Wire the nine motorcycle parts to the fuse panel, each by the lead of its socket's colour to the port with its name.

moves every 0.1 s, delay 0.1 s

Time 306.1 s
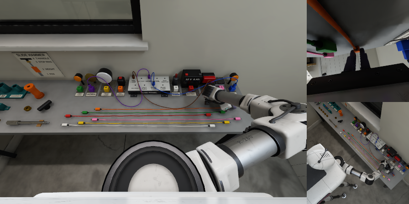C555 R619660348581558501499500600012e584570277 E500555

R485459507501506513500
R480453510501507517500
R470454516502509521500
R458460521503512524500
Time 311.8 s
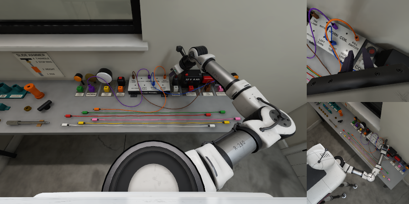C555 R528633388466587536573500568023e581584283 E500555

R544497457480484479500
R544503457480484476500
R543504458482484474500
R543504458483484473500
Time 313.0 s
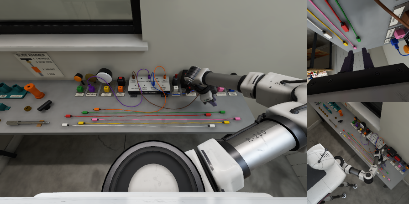C555 R583642340569572493511500599023e580551276 E500555

R520531498499491485500
R513522500500494490500e503522505
R505511501
R501503500500499499500
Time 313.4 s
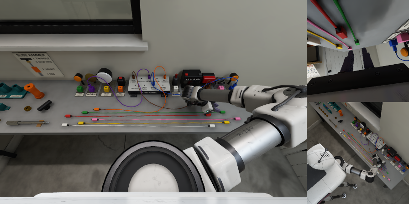C555 R590653339582558501499500600023e580559281 E500555

hold
hold
R512503500
R523507500
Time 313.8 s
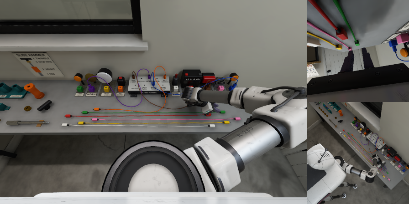C555 R590653340582557502498500600023e581560281 E500555

R526511499
R522513499
R515514500
R508512500500500500476
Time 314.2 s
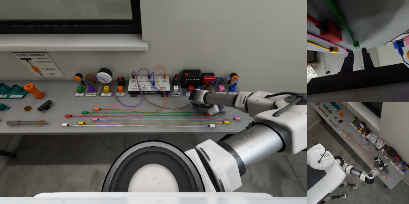C555 R600658339582557501498500600023e582563278 E500555

R503507501
R501503500
hold
hold
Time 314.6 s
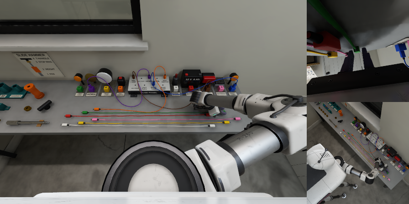C555 R602660339582557501498500600019e583565278 E500555

hold
R499497500500501501500
R495486502500502505500
R490472504500503509500
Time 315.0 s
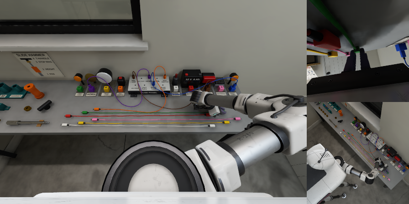C555 R601660339581558501499500600012e583565278 E500555

R485459506500504513500
R480453507501505516500
R469454512501507519500
R458460516502508522500
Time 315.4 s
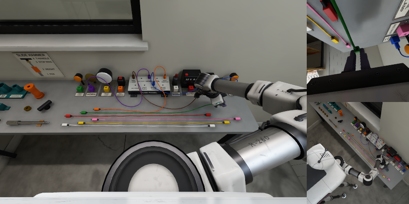C555 R594642342568574497506500600012e583554272 E500555

R447472520503509524500
R440483523503510524500
R436492525504510523500
R434496525505509522500
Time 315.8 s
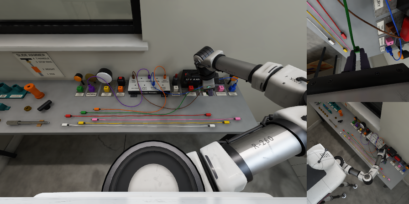C555 R571631351538592492519500598012e581550273 E500555

R434497524506509521500
R433498524507510522500
R433498525507510522500
R434498525508510521500
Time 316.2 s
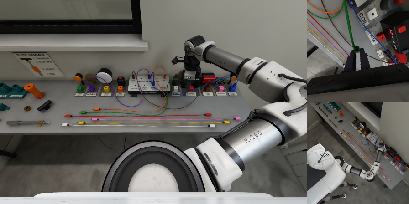C555 R542629361507600498533500594012e580557281 E500555

R434498525509510520500
R434497524510509520500
R434498524511509520500
R435500524511509520500
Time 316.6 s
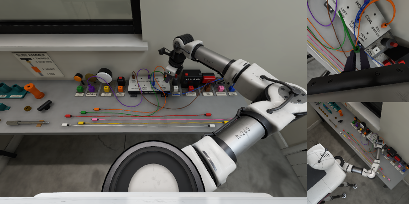C555 R514628372478597511546500589012e578566288 E500555

R440508524511509518500
R447518522511508516500
R462529517509506511500
R478535512506504507500e494533505
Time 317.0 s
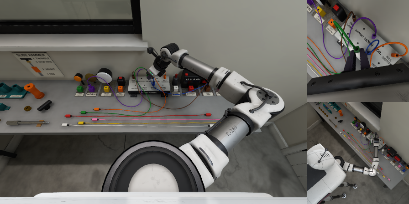C555 R490633381458586529557501582012e575577295 E500555

R489534507503503504500e495539500
R494528504502502502500e495537498
R497516502e497522498
hold
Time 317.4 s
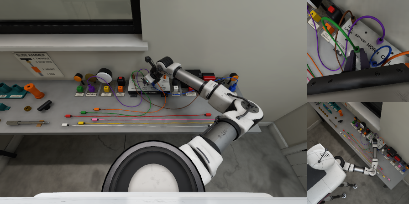C555 R485645384454582534560500580012e572592295 E500555

hold
R501500500500500500500
R500501500
R500505501
R500510501
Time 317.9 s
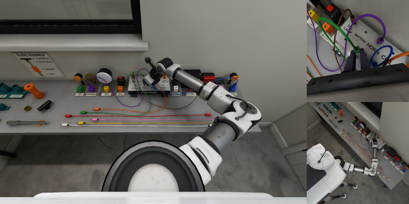C555 R485646384454582534560500580012e572594295 E500555

R500511500
R500510500
hold
R501504500
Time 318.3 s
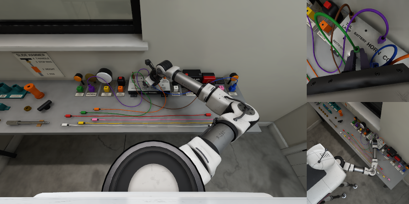C555 R485649384454582534560500580012e571596295 E500555

hold
hold
R500508501
R499513501
R499513501
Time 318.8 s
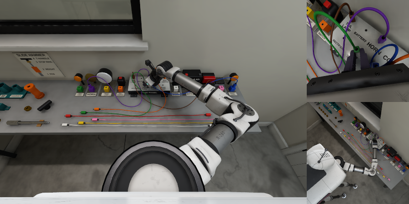C555 R485650384454582535560500580012e571597295 E500555

R500510501
R500506501
R500502500
R500500500
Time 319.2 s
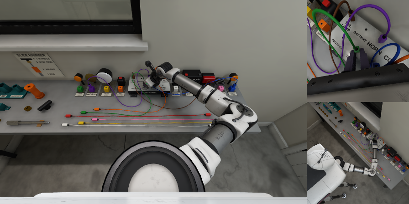C555 R485651384453581535560500580012e571598295 E500555

R501498500
hold
hold
R500498500501500500511
